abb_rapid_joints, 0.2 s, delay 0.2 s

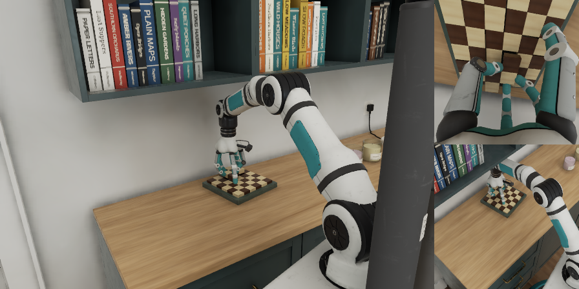R joints 21 45 66 1 69 -63, 687 -236 59, 0 1 -100, 75 66 1, 33, tips 0 -24 146, 89 -29 145, 15 20 146, -15 20 146, -91 -30 145. Torso joints 616. Base. Camera -170 560 564, 72 -62 -32, -66 -75 -4
MoveAbsJ [20.9,45.4,66.1,0.7,68.6,-62.9], vmax, fine, tool0;
g_MoveTo 33.1;
Set_thumb [0.0,-24.0,145.9];
Set_index [88.7,-29.3,144.9];
Set_middle [14.6,19.9,146.3];
Set_ring [-14.7,20.2,146.3];
Set_little [-91.4,-30.1,144.5];
Set_torso [616.4];
Set_base [0.0,0.0,0.0];

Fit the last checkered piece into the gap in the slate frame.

MoveAbsJ [21.1,45.6,66.2,0.5,67.9,-64.0], vmax, fine, tool0;
g_MoveTo 18.5;
Set_thumb [0.0,-17.9,143.0];
Set_index [88.8,-29.4,144.8];
Set_middle [10.3,14.9,143.8];
Set_ring [-9.8,14.8,143.3];
Set_little [-91.0,-30.0,144.7];
Set_base [0.1,0.0,0.0];
